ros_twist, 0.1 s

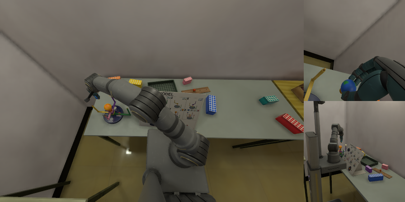R 360 522 212, -1 0 -100, 55 83 -1, 22, tips 13 22 105, 17 57 105, 4 56 105. Base. Camera 7 162 752, 52 1 -86, 2 -100 0

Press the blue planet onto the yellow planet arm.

twist: {linear: {x: -0.076, y: 0.154, z: -0.070}, angular: {x: 0.02, y: 0.08, z: 0.22}}
gripper: {position: 0.008}
thumb: {thumb_x: 0.000, thumb_y: 0.000, thumb_z: 0.000}
index: {index_x: 0.000, index_y: 0.000, index_z: 0.000}
middle: {middle_x: 0.000, middle_y: 0.000, middle_z: 0.000}
cmd_vel: {linear: {x: 0.000, y: 0.000}, angular: {z: 0.00}}
